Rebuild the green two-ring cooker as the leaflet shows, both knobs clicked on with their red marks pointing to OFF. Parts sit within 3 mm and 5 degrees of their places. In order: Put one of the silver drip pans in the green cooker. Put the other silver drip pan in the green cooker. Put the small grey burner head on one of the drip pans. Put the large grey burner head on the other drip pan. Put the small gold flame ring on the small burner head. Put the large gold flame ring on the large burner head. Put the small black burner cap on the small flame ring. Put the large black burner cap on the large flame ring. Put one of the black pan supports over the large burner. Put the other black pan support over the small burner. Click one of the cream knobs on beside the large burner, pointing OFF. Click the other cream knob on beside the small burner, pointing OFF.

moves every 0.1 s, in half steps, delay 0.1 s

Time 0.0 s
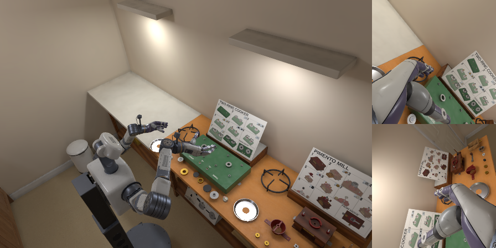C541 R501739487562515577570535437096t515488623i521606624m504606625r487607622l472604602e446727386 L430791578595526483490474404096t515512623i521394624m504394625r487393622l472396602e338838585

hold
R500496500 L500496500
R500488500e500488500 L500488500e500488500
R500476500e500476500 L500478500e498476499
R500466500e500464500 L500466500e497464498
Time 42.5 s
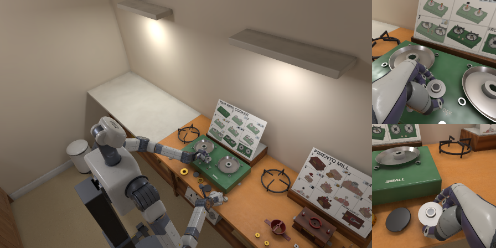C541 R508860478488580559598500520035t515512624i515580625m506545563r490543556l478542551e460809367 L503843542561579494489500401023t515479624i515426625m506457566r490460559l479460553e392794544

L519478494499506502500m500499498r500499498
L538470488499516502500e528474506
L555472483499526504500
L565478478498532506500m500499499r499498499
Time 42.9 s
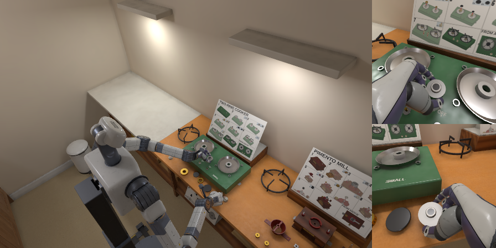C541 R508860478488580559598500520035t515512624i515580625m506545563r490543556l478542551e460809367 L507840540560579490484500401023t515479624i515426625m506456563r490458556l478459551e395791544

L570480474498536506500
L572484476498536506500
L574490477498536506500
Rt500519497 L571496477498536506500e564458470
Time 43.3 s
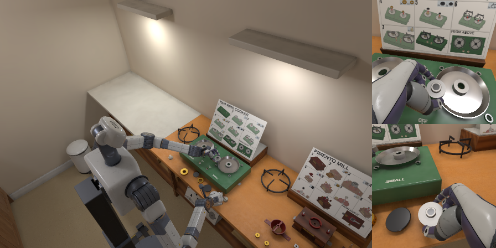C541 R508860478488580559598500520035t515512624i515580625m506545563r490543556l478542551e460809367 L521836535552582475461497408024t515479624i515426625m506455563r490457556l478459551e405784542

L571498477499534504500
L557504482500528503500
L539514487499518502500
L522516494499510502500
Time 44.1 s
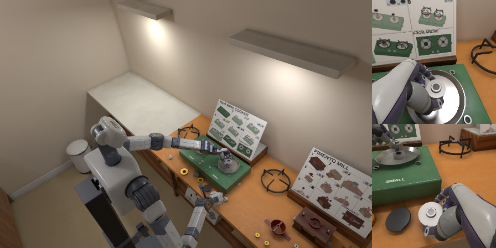C541 R508860478488580559598500520035t515512624i515580625m506545563r490543556l478542551e460809367 L537838530540583461437494423024t515479624i515426625m506455562r490457556l478459551e422776530

hold
L500504500
Rt502518498 L500506500
L500508500
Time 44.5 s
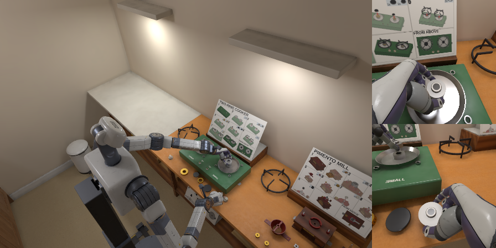C541 R508860478488580559598500520035t514513624i515580625m506545563r490543556l478542551e460809367 L537838530540583461437494422024t516479624i515426625m506455562r490457556l478459551e422776530

L500510500
L500512500
L500512500
L500512500
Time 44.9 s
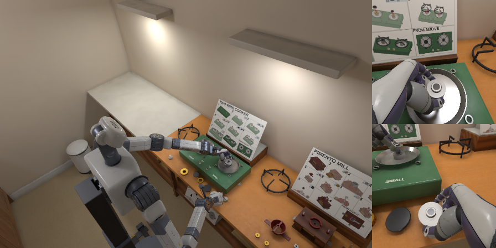C541 R508860478488580559598500520035t515512624i515580625m506545563r490543556l478542551e460809367 L537840530540583461437494422024t516479624i515426625m506455562r490457556l478459551e422777528

L500512500
L500512500
L500510500
L500506500t500483496i501517497
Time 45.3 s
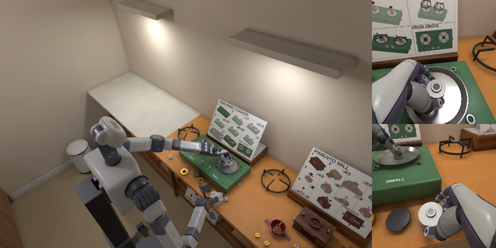C541 R508860478488580559598500520035t515512624i515580625m506545563r490543556l478542551e460809367 L537843530540583461437494422024t516479624i515426625m506455562r490457556l478459551e423777526

hold
hold
hold
L500502500t501489498i502511498
Lt500497500i500503500
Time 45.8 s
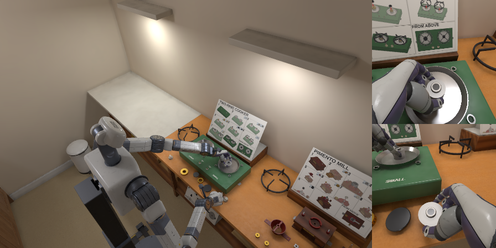C541 R508860478488580559598500520035t515512624i515580625m506545563r490543556l478542551e460809367 L537843530540583461437494422024t515479624i515426625m506455562r490457556l478459551e423778526

L500500500t500502500i500498500
R500496500 L498496499t500503500i499496500
R500478503 L493486500t500507500i500494500m500500501r500501501l500500501
R499456509500498500500 L482476501t500519500i500482500m500501505r500502504l500500503
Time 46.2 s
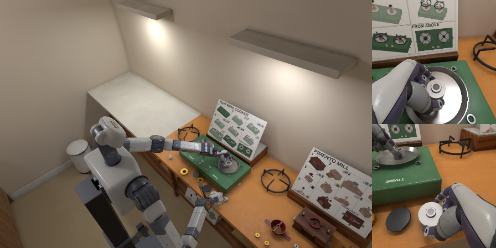C541 R508859478487580559598500520035t515512624i515580625m506545563r490543556l478542551e460809367 L537843530540583461437494422028t515481624i515423625m506455562r490457556l478459551e423778526

R498434526500494500500 L462470505500498500500t500516500i501486500m500502507l500501503
R496424544500492500500 L439470505m500502508r500501506l501502505e437506580
R495424568500490500500 L416472506500496497500i500499500m500500506l501501503e417510588
R492434586500490500500 L399478506500494497500r500500504l500500503e404516581
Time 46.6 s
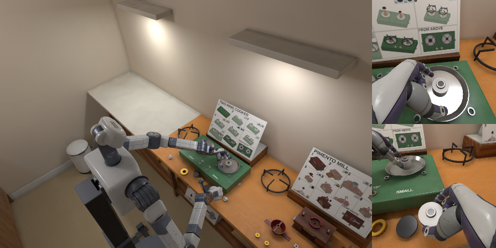C541 R508848482486580559597500523035t515512624i515580625m506545563r490543556l478542551e465808369 L530838530541583462438494422051t515498625i515407625m506457570r490459560l478460555e414779538

R492444600500490500500 L389484506500494497500m500500502l500500502e398520569
R490458606500490500500 L388490505500496497500r500500502e398518559
R491466612500490500500 L386498504500496497500m500500501l501500501e398516549
R491476612500490500500 L386504507501494498500l501500501
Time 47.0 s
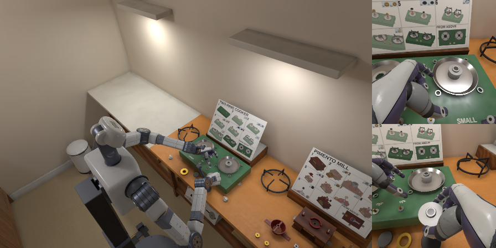C541 R506836502482580557595500530035t515512624i515580625m506545563r490543556l478542551e472810386 L509834531544582464442496419052t515499624i515407626m506457574r490459565l478460558e394782552

R491482615500490500500 L386510507501494498500r500501501
R490488616500490500500 L386516507500494497500
R490492616500490500500e513484608 L388524505e395508518
R490496616500490500500 L389530506500496497500e400504512
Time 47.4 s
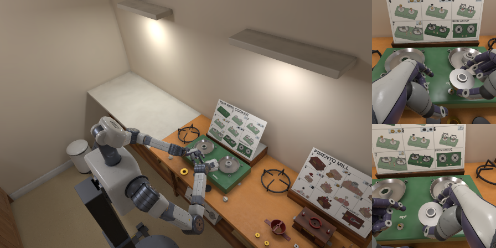C541 R503832525477580556593501537035t515512624i515580625m506545563r490543556l478542551e475810408 L486835532548582467445498416052t515499624i515407626m506456574r490460566l479460559e372786558

R490500616500490500500 L395542505501494498500e404506502
R491504615500490500500 L406554504500494497500e414510492
R489508613500490500500 L426562503500494497500e433514486
R492512610500490500500 L447562501
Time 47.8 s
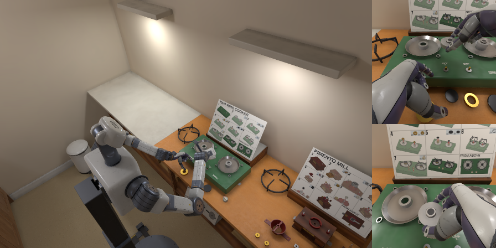C541 R501832549472580553590501544035t515512624i515580625m506545563r490543556l478542551e476804431 L464843533550581469449499414052t515499624i515407626m506456574r490460566l479460559e352787559

R492516600502492501500 L470556500500496500500
R494518587503494500500e494442587 L487546501
R494522563501496498500e499444566 L497526500
R501520540t502519497e500454547
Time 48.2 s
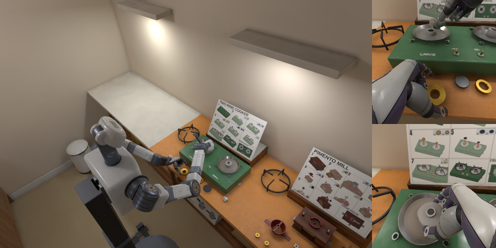C541 R498835570468580552586502550035t515512624i515580625m506545563r490543556l478542551e473794452 L456855533552580471451500413052t515499624i515407626m506456574r490460566l479460559e346791555

R501514518500500500500
hold
R501500498
hold
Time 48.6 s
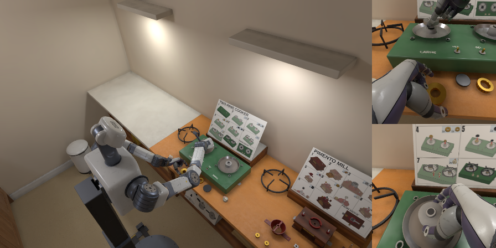C541 R498838576468580551586501551035t515513624i515580625m506545563r490543556l478542551e473787458 L456856533552580471451500413052t515499624i515407626m506456574r490460566l479460559e346792555

hold
R500502500
R500504500501500498500
R500506500e503496500
R500508500e504494501
